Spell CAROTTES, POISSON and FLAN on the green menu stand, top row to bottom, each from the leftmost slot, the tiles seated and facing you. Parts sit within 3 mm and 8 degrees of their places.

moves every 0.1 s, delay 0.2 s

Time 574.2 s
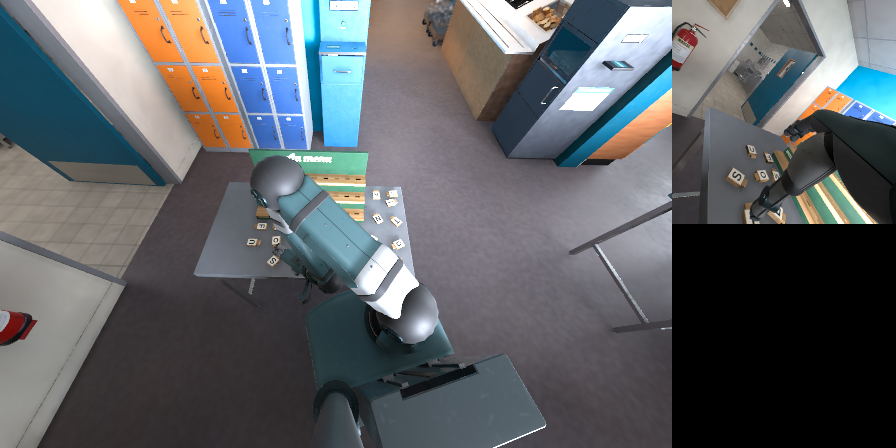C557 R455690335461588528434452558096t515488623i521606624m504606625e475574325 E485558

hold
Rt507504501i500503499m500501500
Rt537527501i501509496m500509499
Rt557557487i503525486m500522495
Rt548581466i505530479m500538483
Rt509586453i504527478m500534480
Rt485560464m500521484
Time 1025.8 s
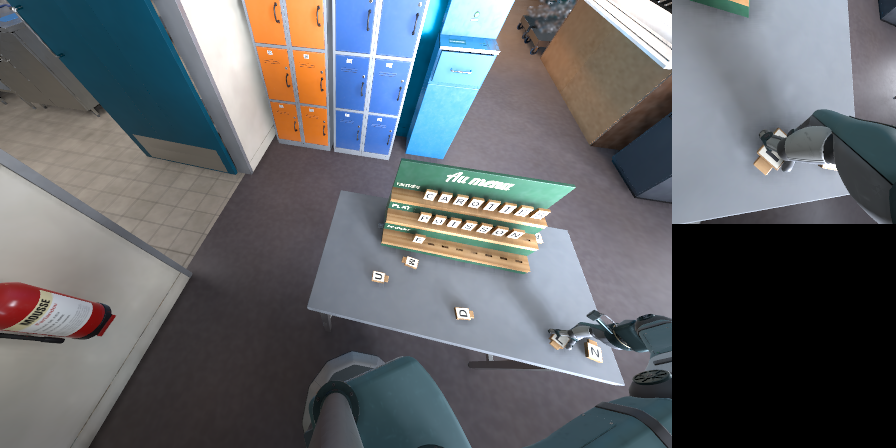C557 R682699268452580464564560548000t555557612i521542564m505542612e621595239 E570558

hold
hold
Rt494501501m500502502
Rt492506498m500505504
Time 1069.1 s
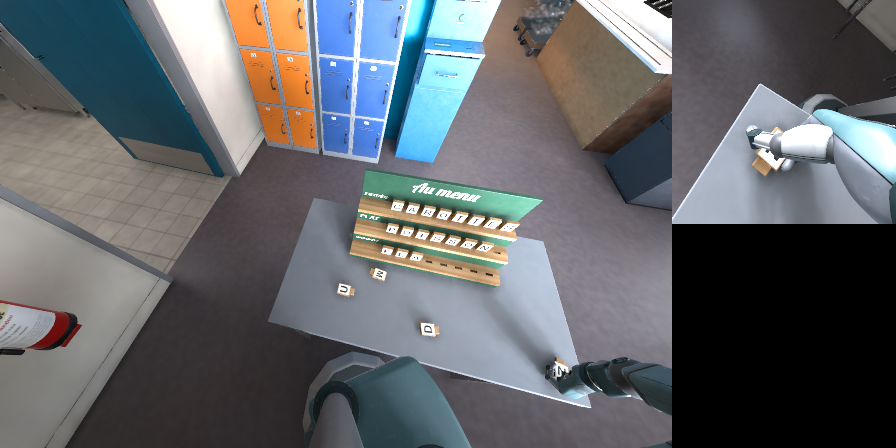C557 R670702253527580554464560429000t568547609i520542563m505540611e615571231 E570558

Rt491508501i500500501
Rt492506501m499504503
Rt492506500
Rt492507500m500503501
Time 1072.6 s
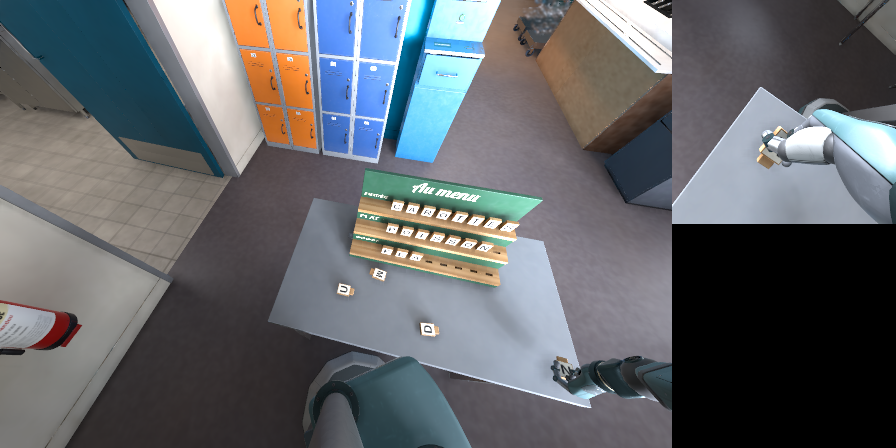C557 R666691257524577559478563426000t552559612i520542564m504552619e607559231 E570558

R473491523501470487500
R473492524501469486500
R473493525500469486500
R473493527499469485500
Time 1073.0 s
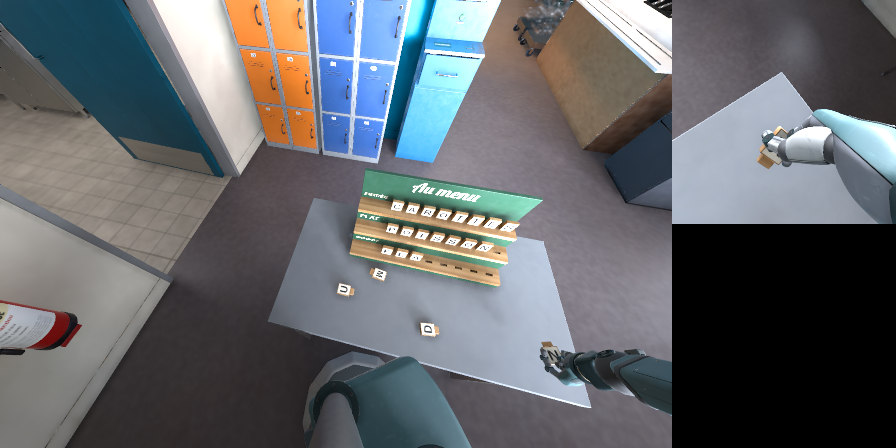C557 R655686266511573567520565427000t552559612i520542564m504552619e600553233 E570558

R472493528499470485500
R472493528499470484500
R472494528498470484500
R471494528498470484500
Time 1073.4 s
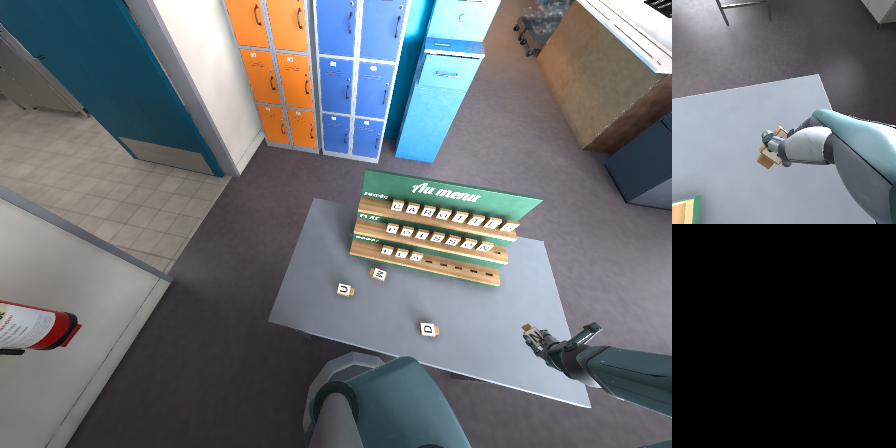C557 R644684276496573568563555445000t552559612i520542564m504552619e594550238 E570558

R471494529498471483500
R470494529498472482500
R469494529498472482500
R469494530498472481500
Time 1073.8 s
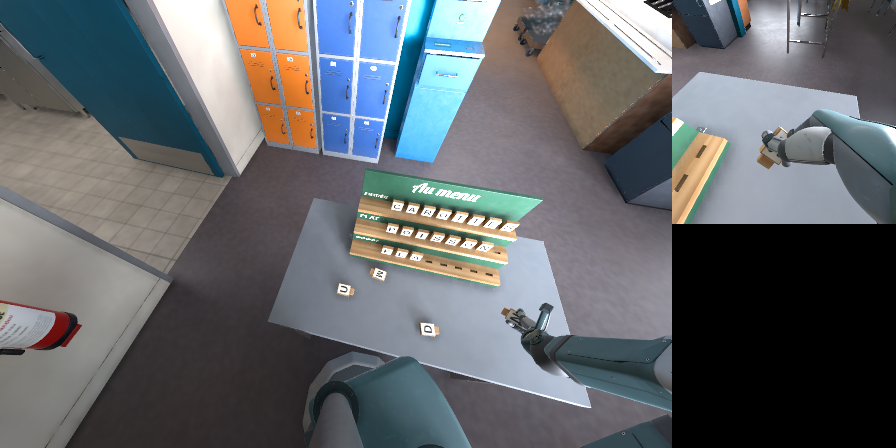C557 R631681289486579560594530482000t552559612i520542564m504552619e589549243 E570558

R468494530498472480500
R467495530498473480500
R467495529498474480500
R466496529498474479500
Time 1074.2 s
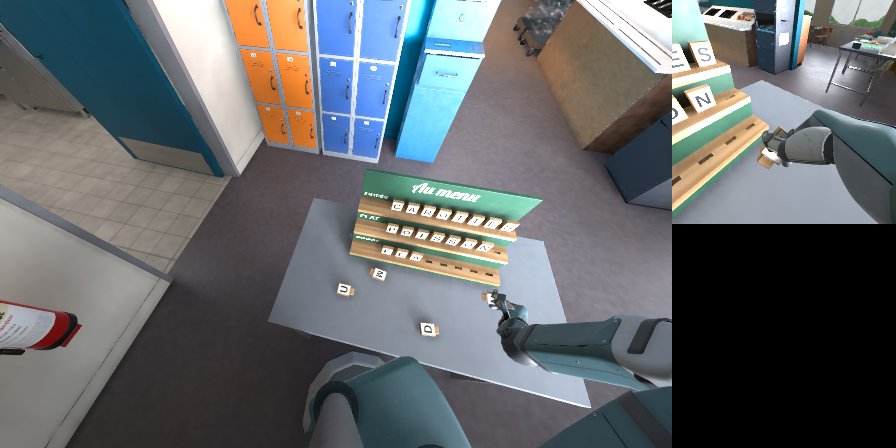C557 R620679298487584552599506516000t552559612i520542564m504552619e584549249 E570558

R465496530499474478500
R464497530500475477500
R464499530500476477500
R465500530501477477500
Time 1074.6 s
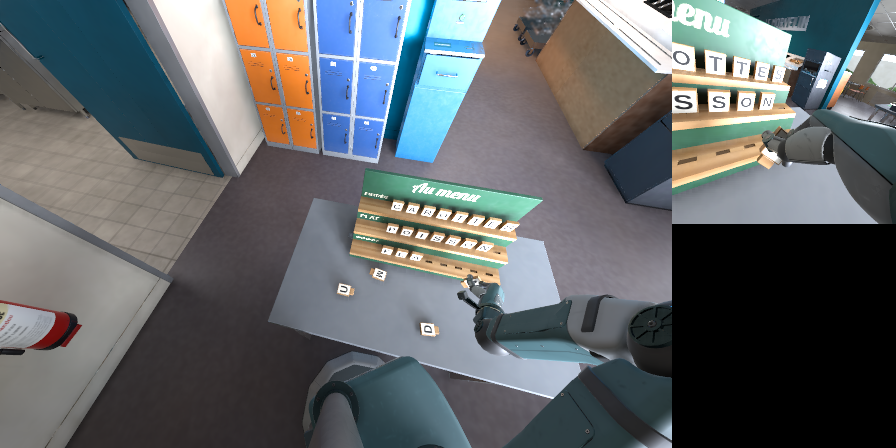C557 R607677310496589546583478551000t552559612i520542564m504552619e578552258 E570558

R467502530502479478500
R470505529502482480500
R479509525501487485500
R487510520501492491500
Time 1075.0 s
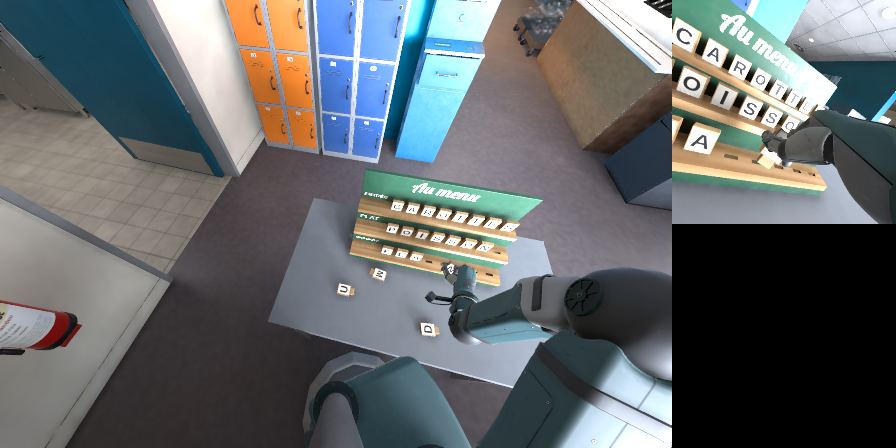C557 R594677322511587547552454572000t552559612i520542564m504551619e572558267 E570558

R494506511501496496500
R497502504
hold
hold
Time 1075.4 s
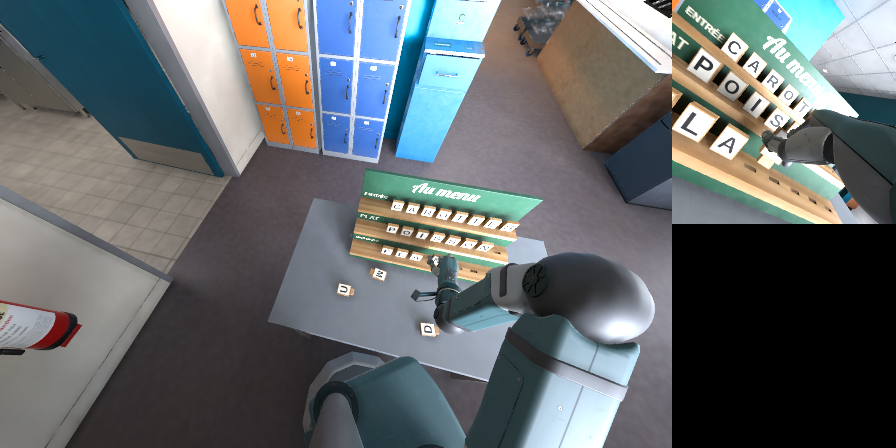C557 R590680329516585549538448577000t552559612i520542564m504551619e571562271 E570558

hold
R498503502496500504500
R497506505492501508500
R498506509490501509500
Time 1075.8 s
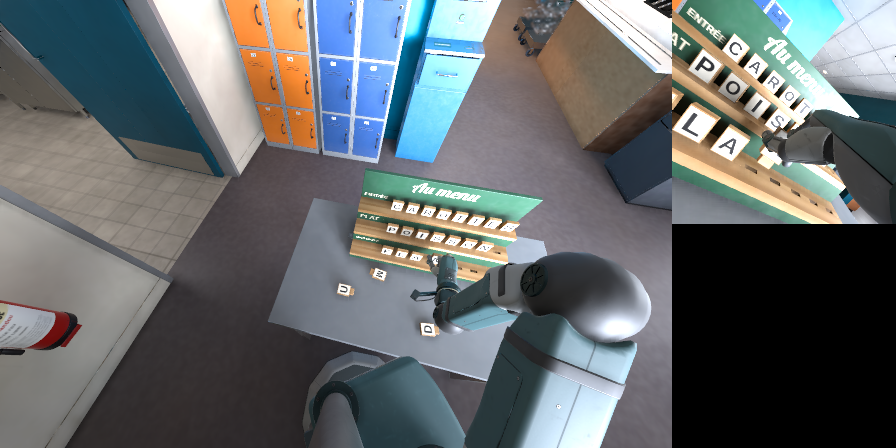C557 R590681329515587548539450578000t552559612i520542564m504551619e570562271 E570558

R500505511489501508500
R502506510490501506500
R504506508493501504500
R505507506
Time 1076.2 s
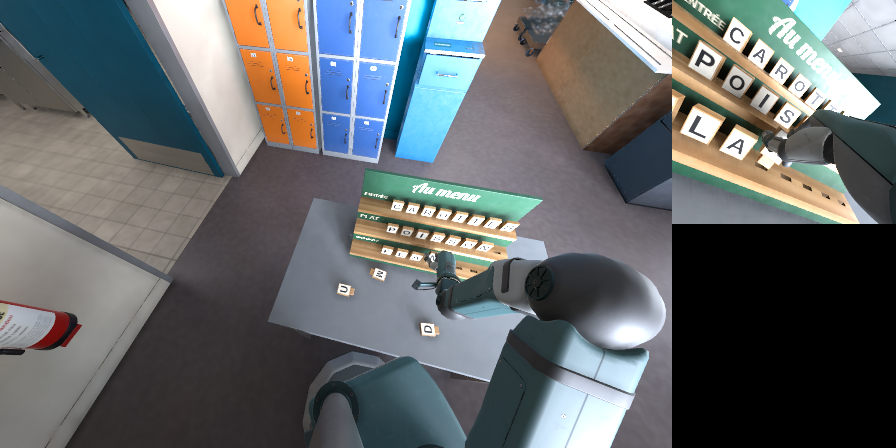C557 R589684333505594535545467583000t552559612i520542564m504551619e569559269 E570558

R505506505
R504505504
R503504502
R503504502500500500500
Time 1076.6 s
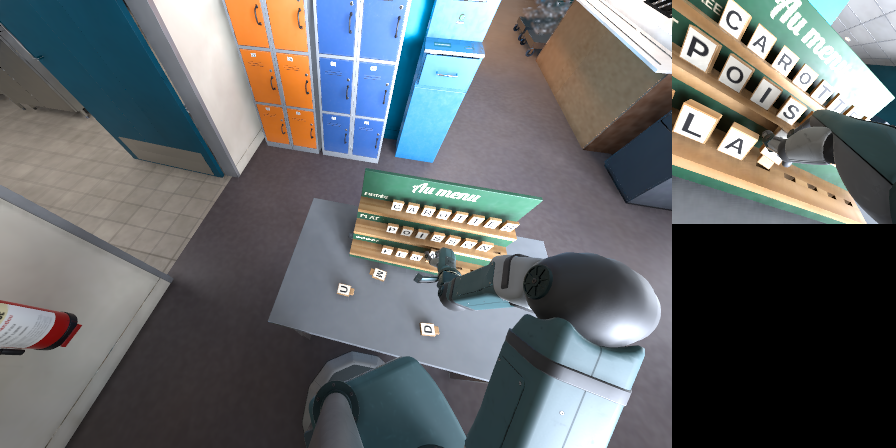C557 R591687335504595532546470583000t552559612i520542564m504551619e570561270 E570558

R503503502
R503502502
R502502501501500500500
R501502499503500498500
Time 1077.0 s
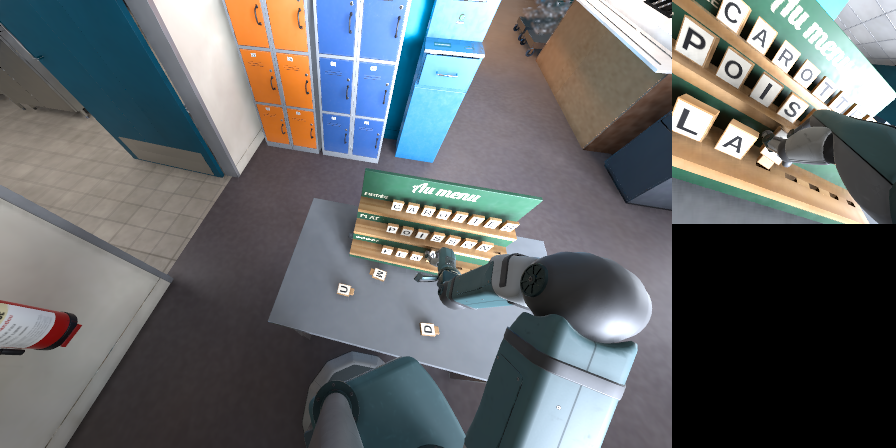C557 R592688336504595532546470583000t552559612i520542564m504551619e570562271 E570558

R500502497507499496500
R499503496510499494500
R498503496511499493500
R498502497508499495500
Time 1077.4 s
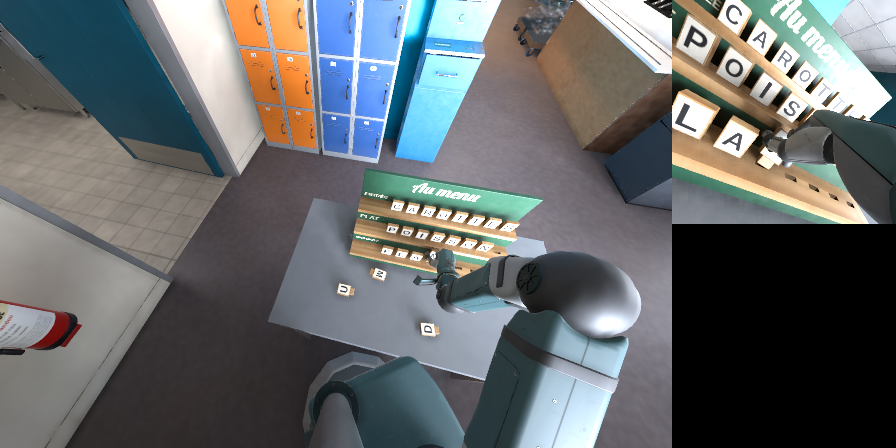C557 R592689335509591540544461581000t552559612i520542564m504551619e572566273 E570558

hold
hold
hold
R499502498504499496500
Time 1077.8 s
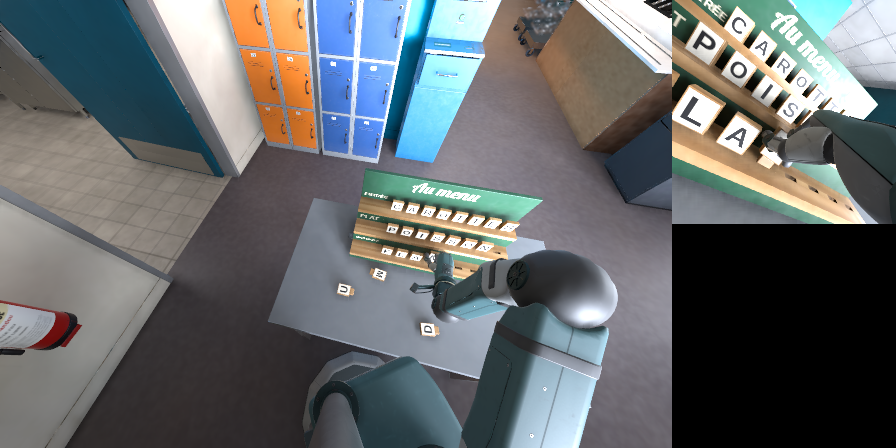C557 R592689335512588546541453578000t552559612i520542564m504551619e572569275 E570558

R498504496508498492500
R497506496509498491500
R497506497507498492500
R497506497505498494500
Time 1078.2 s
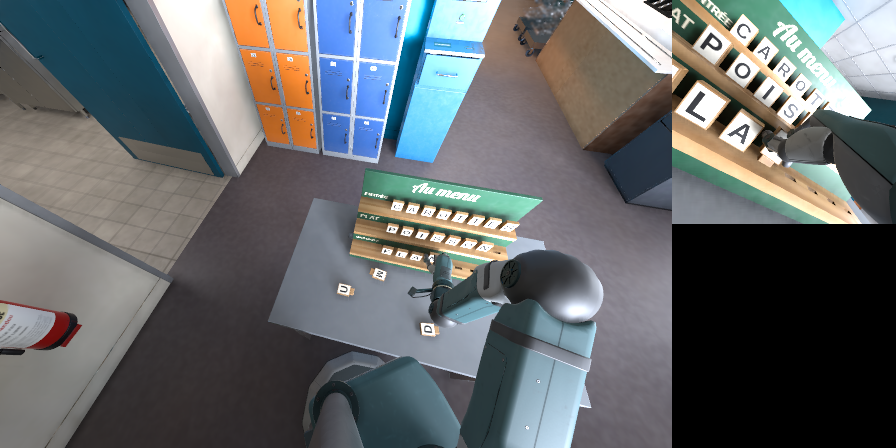C557 R591690334519582554535443575000t552559612i520542564m504551619e573575278 E570558

R498505498503499496500
hold
hold
hold
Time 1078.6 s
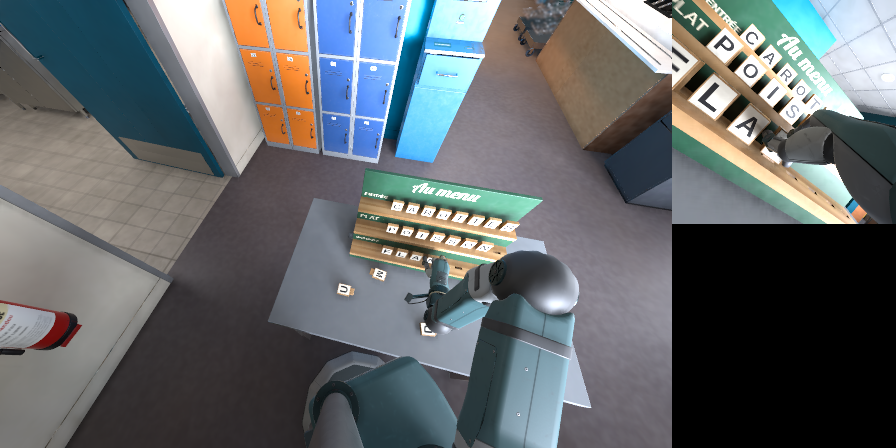C557 R591692333523578558530438572000t552559612i520542564m504551619e574580280 E570558

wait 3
R499500499
hold
hold
R499500500
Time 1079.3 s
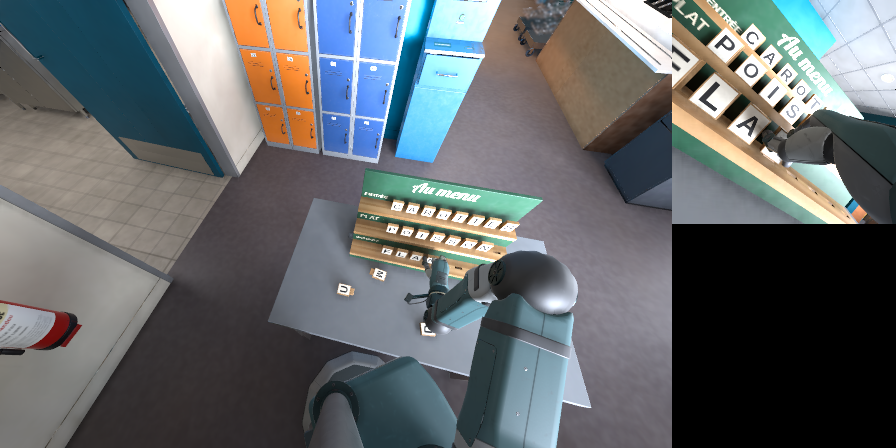C557 R591692333523578558530438572000t552559612i520542564m504551619e574580280 E570558

Rt506490503m500499501
Rt505489504m501498500
R499500500t502489505m501497500
Rt503489504
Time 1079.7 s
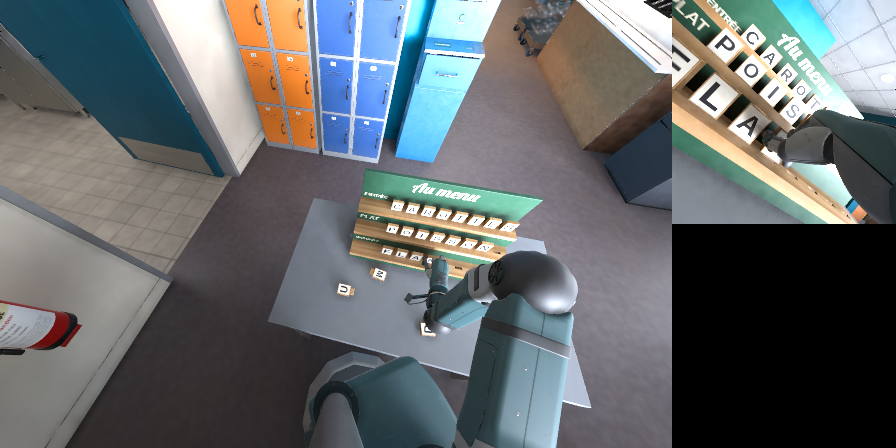C557 R591692333523578558530438572000t555555613i520542564m504551620e574580280 E570558

Rt503489503m500499501
Rt505490502m500501501
Rt506493500m499503502
Rt507495498m499505503
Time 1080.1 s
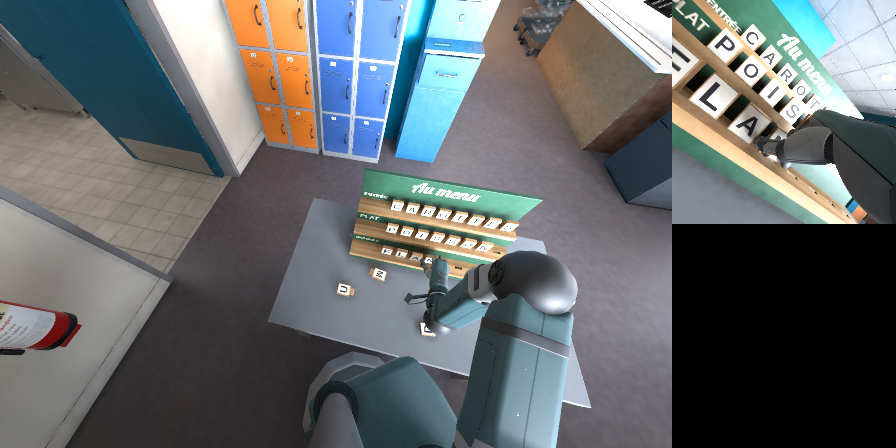C557 R591692333523578558530438572000t555545618i520542564m505549620e573580280 E570558

Rt508496497
Rm500502501
Rm500499500
Rm500499500
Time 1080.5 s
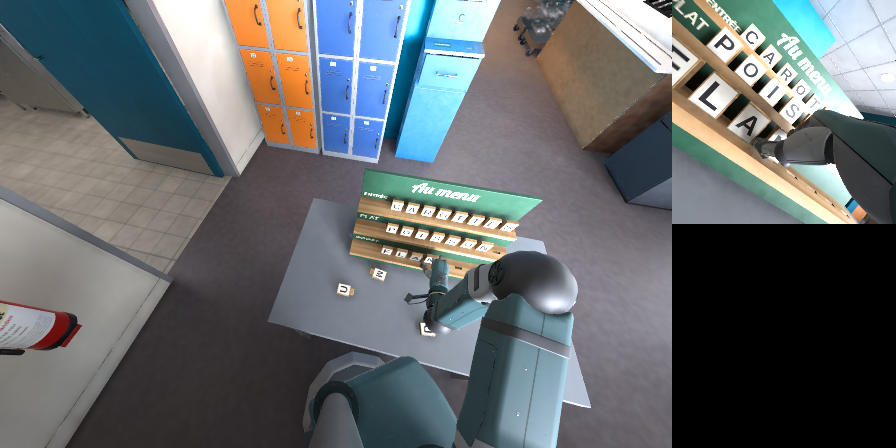C557 R591692333523578558530438572000t556543618i520542564m504553623e573580280 E570558

Rt506496498
hold
R497499498t509492498
R495496489499500500500t510491497
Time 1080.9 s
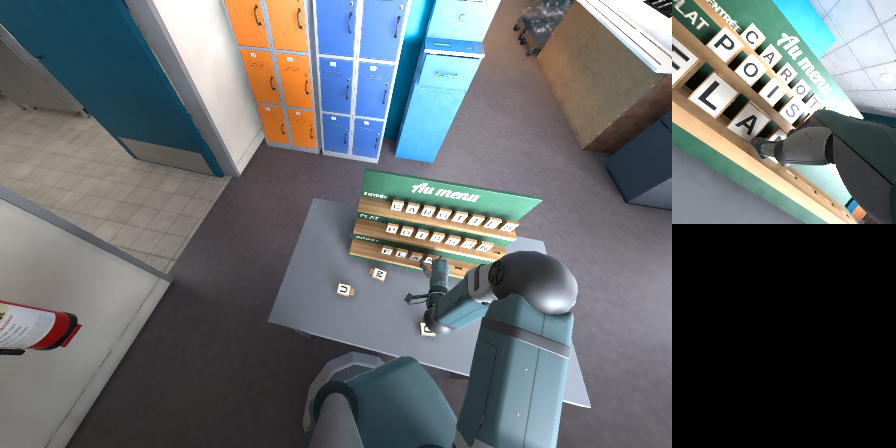C557 R591692333523578558530438572000t556543617i520542564m504553623e573580280 E570558

R493491478497500501500
R494482475492501503500t498500501
R495474476487501505500t491509502
R495469481485500506500t490509502
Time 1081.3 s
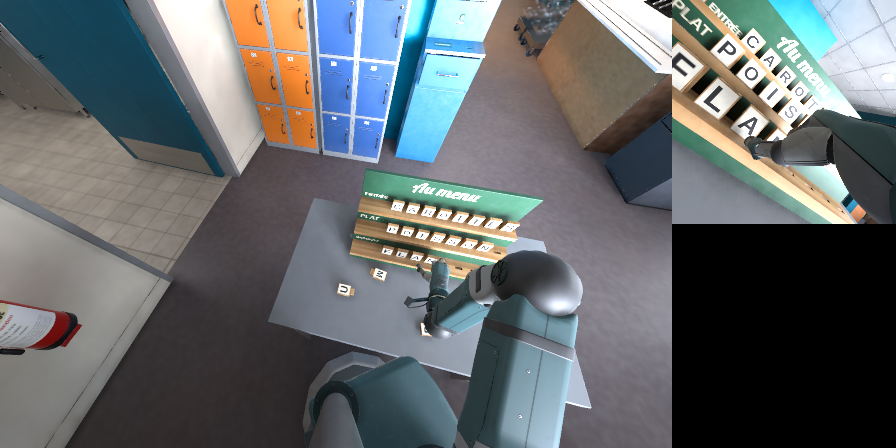C557 R589688326521582553532442575000t564535615i520542564m504553623e573573277 E570558

R496468486484500506500t493506501
R498467490484500506500
R499467491485500506500t498502500m501500501
R498468490486501506500
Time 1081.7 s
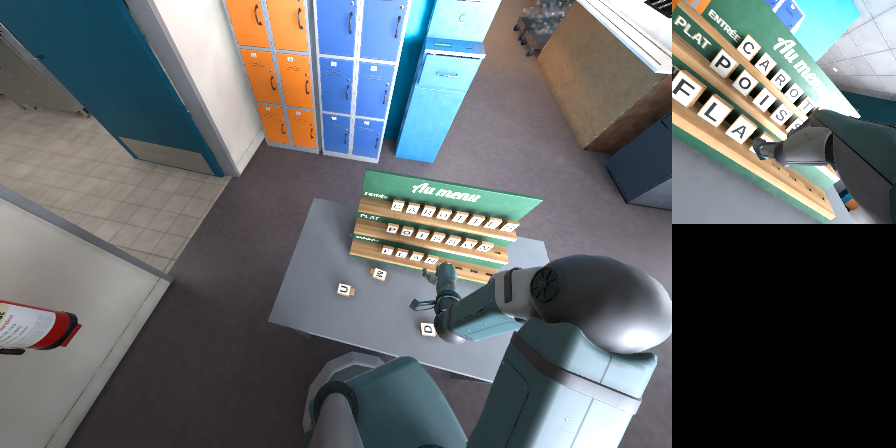C557 R587678319515592537536460584000t555543617i520542564m504553623e567551262 E570558

R498470491487501506500
R498475492489500504500
R499482494492500503500t500501500
R500491497
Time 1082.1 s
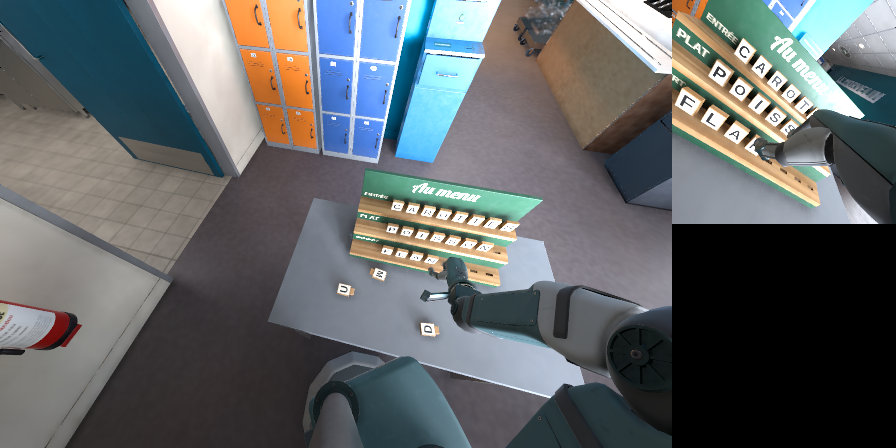C557 R586665315508598519539480590000t553545617i520542564m505553624e560537246 E570558

hold
hold
R500500500
hold
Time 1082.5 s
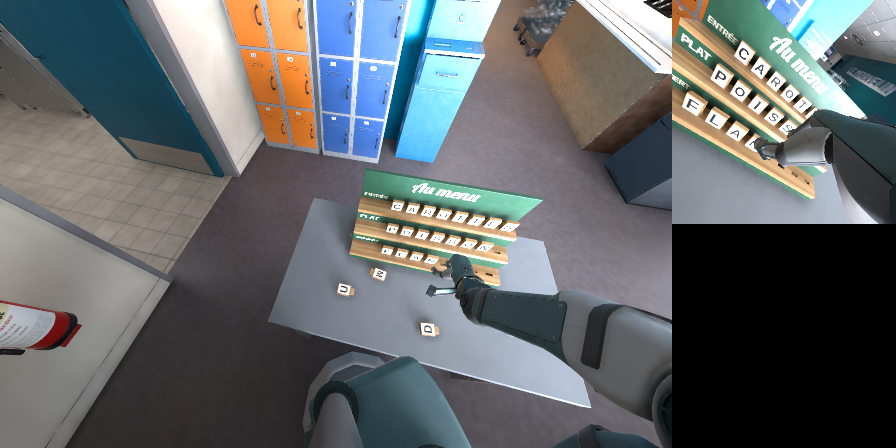C557 R586662314506599514539485591000t553545617i520542564m505553624e559535242 E570558

Rt498494503i500495512m500503501
Rt489477508i500500540m499516504
Rt477459509i501530558m499535504
Rt473455504i501562545m500545501
Rt480465498i500559518m500532499
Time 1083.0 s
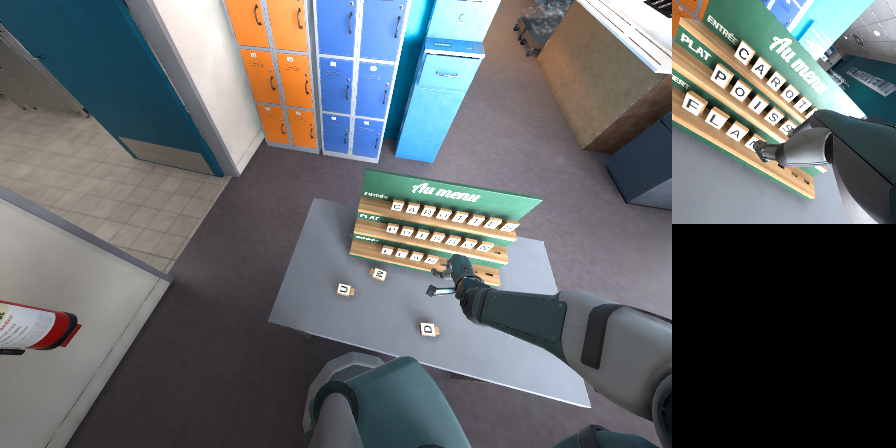C557 R586662314506599514539485591004t546531623i520537594m504563627e559535242 E570558

Rt487480496i500535499m500518497
Rt490491498i500514497m500508498
hold
Rm500502499
